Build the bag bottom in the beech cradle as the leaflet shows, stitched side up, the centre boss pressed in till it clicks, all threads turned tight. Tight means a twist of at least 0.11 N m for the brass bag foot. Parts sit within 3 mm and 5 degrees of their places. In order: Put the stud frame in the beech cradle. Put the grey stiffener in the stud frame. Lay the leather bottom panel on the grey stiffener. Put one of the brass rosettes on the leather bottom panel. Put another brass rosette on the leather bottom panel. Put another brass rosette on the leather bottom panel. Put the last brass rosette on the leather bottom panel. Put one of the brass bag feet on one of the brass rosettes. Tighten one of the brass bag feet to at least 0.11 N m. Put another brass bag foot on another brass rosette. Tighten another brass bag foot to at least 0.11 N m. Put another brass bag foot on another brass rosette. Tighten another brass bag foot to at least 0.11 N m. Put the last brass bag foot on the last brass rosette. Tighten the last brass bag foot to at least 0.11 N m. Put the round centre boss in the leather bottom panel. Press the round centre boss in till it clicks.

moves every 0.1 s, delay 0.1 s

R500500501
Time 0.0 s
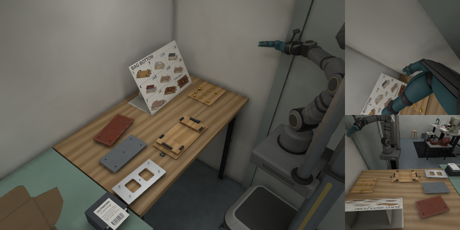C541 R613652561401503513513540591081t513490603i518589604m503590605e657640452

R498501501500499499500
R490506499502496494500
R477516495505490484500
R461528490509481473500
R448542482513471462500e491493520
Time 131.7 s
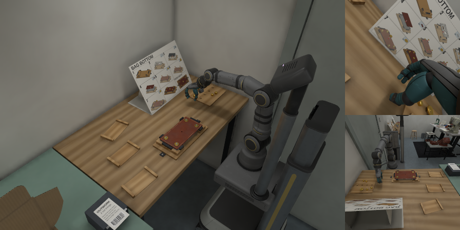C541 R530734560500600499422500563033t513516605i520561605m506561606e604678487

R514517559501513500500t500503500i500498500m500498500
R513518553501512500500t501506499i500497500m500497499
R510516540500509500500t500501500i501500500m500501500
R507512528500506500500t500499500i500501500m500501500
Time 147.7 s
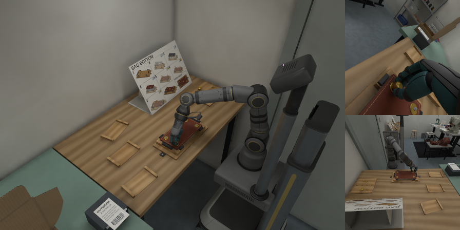C541 R507740476501600501435501424010t511527604i521550606m506549605e597678486

R501499500500566501500i498492497e534500472
R500499500500566501500
R499499499500566501500e511505465
R499499499501566501500
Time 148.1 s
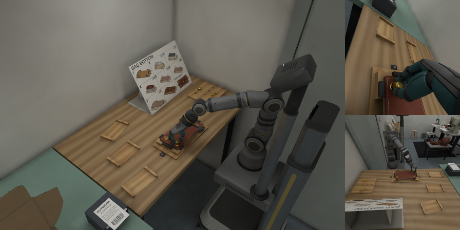C541 R507740476501600500401501489009t512528604i520550606m505549605e609678477

R499499500501567501500e486508465
R499497500501568501500e475510462
R498497501501569501500
R498498501501569500500e456522454
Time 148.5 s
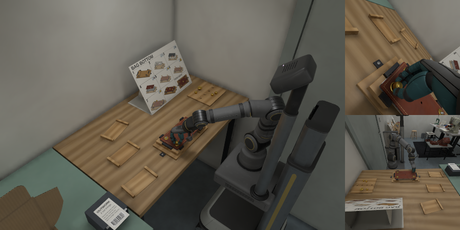C541 R508740476501600499420501560010t512528604i520550606m505549605e607680466

R499500500501569500500e448529456
R500501500500569499500
R500501500500568499500
R500501500500552499500
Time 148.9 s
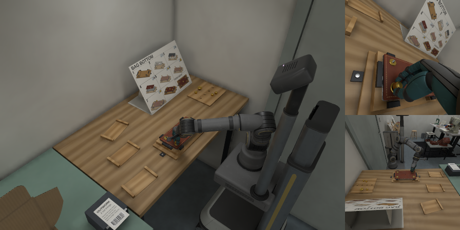C541 R507739476499600500486500599009t512528604i520550606m505549605e593688451

R499500500500530499500
R500499500
hold
hold
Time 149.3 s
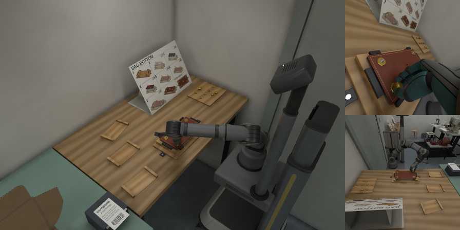C541 R507740476500600500531500595009t511528604i520550606m505549605e580697446

hold
R499498500499498499500t503508498i499495499m500497499
R499498500499495499500t500501500i500499500m500499500
R500498501500488500500t500499500i500501500m500501500
R500498500500480500500t500499500i500501500m500501500e519486506
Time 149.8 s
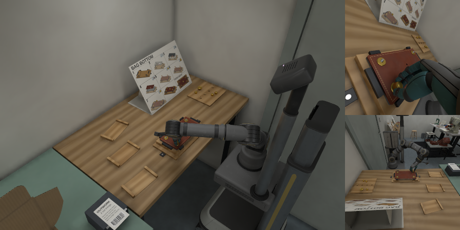C541 R507740476500600500530500595011t511527604i520551606m505549605e580697446

R500498500500466500500t500498500i500502500m500502500
R500497501500453500500t500498500i500503500m500503500e542466528
R500497501500442500500t500497500i500504500m500504500
R501498501500438500500m500503499e547460565
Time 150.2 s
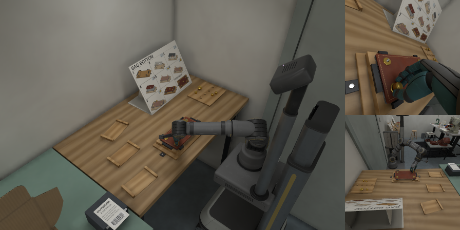C541 R507740476500600500498500600015t511525605i520553606m505552606e589690449

R500501500500442500500e538469567
R500505499500449499500t501500500m500501500e529482547
R499506499500454499500e525493520
R500503499500451499500t501500500m501501501e525498506
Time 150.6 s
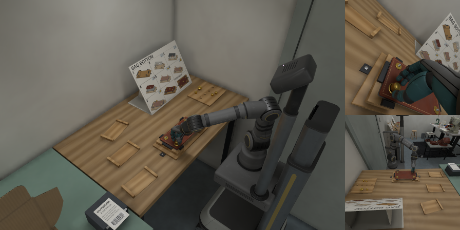C541 R507739476500600500437500578020t511523605i520556606m505555605e603679469

R500499500499444500500t501500500i500500499
R500497502499439501500
R499498503500437501500
R499499503500436502500
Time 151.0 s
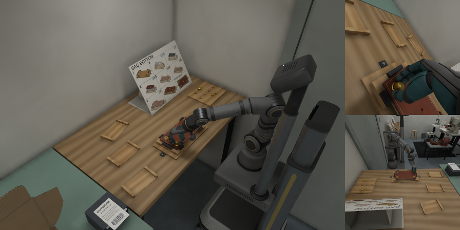C541 R507740475502600500404502528021t512523605i520556605m505556606e610679472

R499499503500434501500
R499499502499433501500
R499499501499432501500
R499498501498432501500
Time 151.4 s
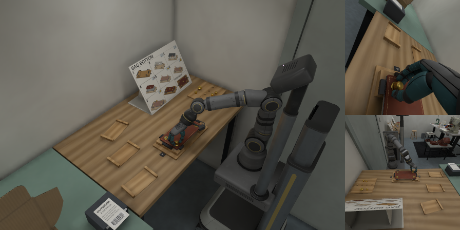C541 R507740476501600501410502457021t512523605i520556605m506556606e605678481

R499498501498432501500
R500498501498433500500
R500499502499433500500
R500499502499433500500
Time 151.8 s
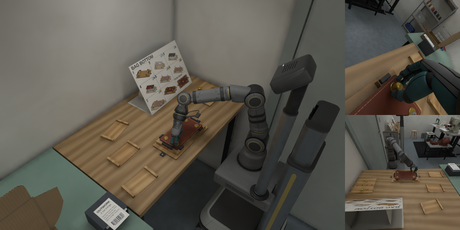C541 R507740475500600501464501407021t512523605i520556605m506556606e590680490

R500499502499433500500
R500499502499448499500
R501500501500469499500
R501500501
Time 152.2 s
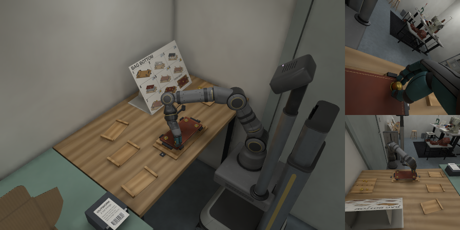C541 R507740475499600500529500404021t512523605i520556605m506556606e573689495

hold
hold
hold
hold
hold
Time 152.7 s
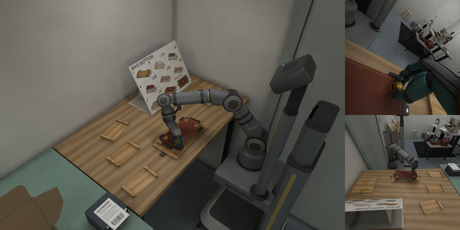C541 R507740475500600500546500411021t512523605i520556605m506556606e570691496

R501499501
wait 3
R500499501500501500500t500504500i500497500m500495499
R500499501500502500500t500505500i500496500m500494499
R500499501500504500500t500505500i500496500m500494500
R500499500500505500500i500496500m500495500
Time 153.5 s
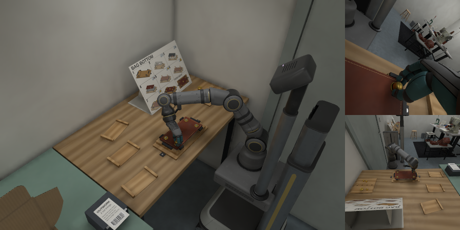C541 R507740476500600500545500411017t512524605i520555605m506553605e570691496

R501499500500508500500t501500500i500496500m500501500
R501500500500513500500i500497500
R501500501500525500500t501507498i499499500m500497499
R501500501500537500500t501513496i499498499m499493498
